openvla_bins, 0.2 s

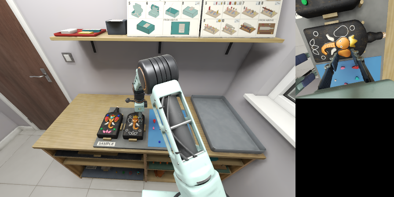R -56 152 817, -1 77 63, -6 -63 77, 47. Base. Camera 734, 0 -77 -64

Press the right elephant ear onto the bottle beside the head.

128 129 129 128 128 128 77 128 128 128
